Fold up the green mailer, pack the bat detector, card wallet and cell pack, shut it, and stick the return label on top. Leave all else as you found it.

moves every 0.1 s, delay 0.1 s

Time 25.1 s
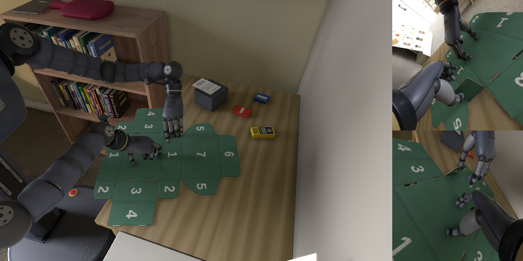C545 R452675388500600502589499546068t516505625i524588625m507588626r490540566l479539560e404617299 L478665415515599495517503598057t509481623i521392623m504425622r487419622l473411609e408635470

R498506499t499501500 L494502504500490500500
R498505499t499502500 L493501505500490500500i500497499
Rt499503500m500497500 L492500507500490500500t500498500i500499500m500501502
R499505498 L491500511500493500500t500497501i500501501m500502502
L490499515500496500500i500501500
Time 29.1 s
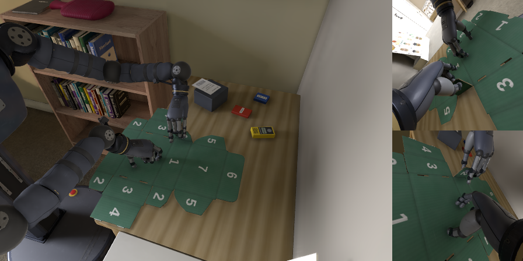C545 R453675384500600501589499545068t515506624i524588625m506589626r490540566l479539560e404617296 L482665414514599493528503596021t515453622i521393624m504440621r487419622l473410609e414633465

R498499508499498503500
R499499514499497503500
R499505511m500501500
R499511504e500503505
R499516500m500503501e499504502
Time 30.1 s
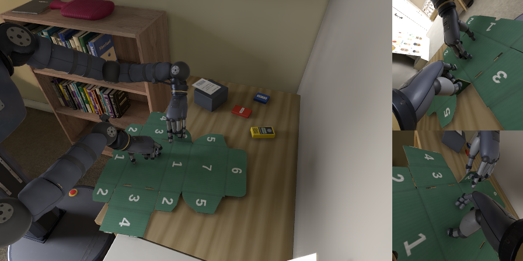C545 R453675388499600502588500548065t515505624i523587625m506583624r490540566l479539560e405616300 L481665414515599493527503596020t516452622i521393624m504440621r487419622l473410609e414633465

Ri500502500m501511502 L491500507
Ri501503500m501512502 L490501506501498501500
Rt500501501m501513502 L489503505501499501500
Rm501514502 L490504504
Ri500504500m501515502 L493504503501500501500
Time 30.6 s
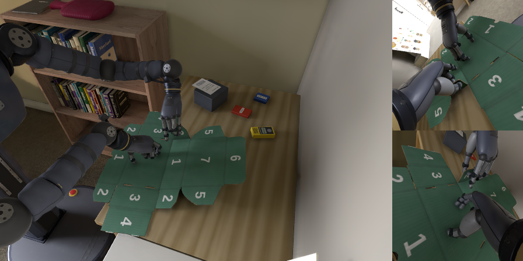C545 R452675389499600502587500549065t515505624i524587625m506583624r490540566l479539560e405616300 L477664416516599496521501598020t516452622i521393624m503440620r487419622l473410609e408634470

Rm500516502
Ri499504500m500517502
Rm500518502
Rt501501500i499504500 L501504501500499501500
Rm500519502 L503504499500495501500
R501520496i499504500m500520502 L504504496500491502500
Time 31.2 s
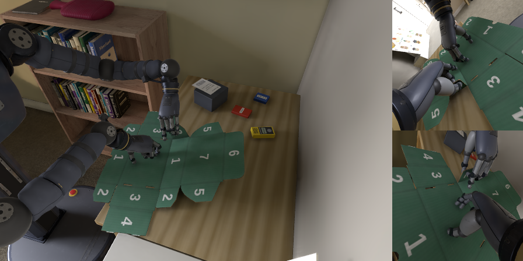C545 R452675389499600502587500549065t514506625i524587625m507584624r490540566l479539560e405616301 L475664417517599496521500598020t516452622i521393624m503441620r487419622l473410609e407635472

R499518497499496501500m500520502 L505503494499490502500
R498515499501490499500t501500500i499504500m500520502 L507503494498490501500
R496512501502486498500i499500500 L510504496499493501500
R494510502502485498500i500498500 L512504498499497501500
R494507502503486496500i501497500m500494500 L511503499499501500500
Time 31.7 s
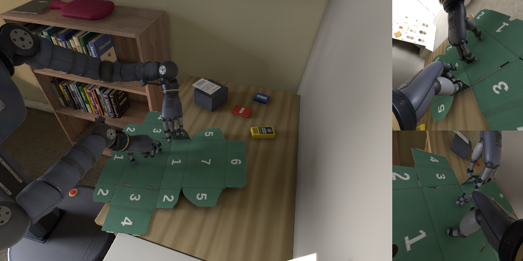C545 R451675390501600503580497560076t516506624i523591625m506603627r490540566l479539560e405616298 L478664414516599497506502600021t517452622i521393624m503439622r487419622l473410609e406636471

R495505501503488495500t500499501i501498500m500486499 L507502499499503500500
R497505500503497497500m500485499 L504501498
R500506501502507498500t502497501 L503501498500501500500
R501506502501514499500 L504501499500503500500
R500507503501517499500t504497500e496515510 L506501499500505499500
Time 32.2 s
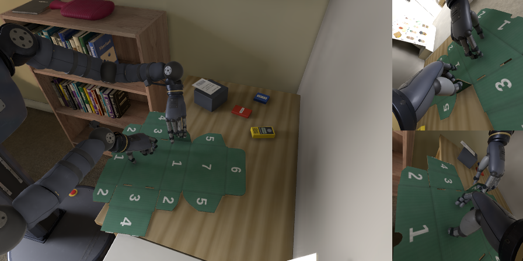C545 R450674391504600507572492569067t513507625i524589625m506591626r490540566l479539560e404616296 L480665414515599496509503600021t518451622i521393624m504438622r487419622l473410609e409635469

R500507503501516499500m500499500 L507501499500506499500
R500507503501513499500t507499500 L507501500500506500500
R500506503501511500500 L505501500499504500500
R500506502501511499500t508500500
R499506502501511499500t508500500 L503501499500503499500
